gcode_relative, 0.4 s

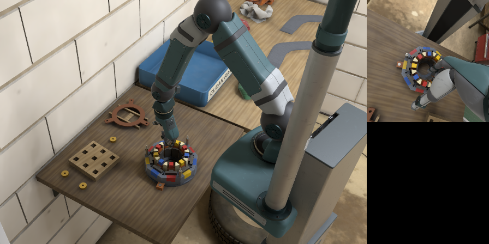R 468 52 130, 55 -8 -83, -83 8 -55, 63, tips 15 -6 125, 18 100 126, 6 44 83. Base. Camera -300 812 1214, 48 -55 -68, -72 -70 5

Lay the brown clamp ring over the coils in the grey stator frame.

G91 G1 X0.0 Y0.0 Z0.0 A0.0 B0.0 C0.0 S71.4
M100 (index) -1.6 0.3 0.7
M100 (middle) 0.0 -0.2 -1.8
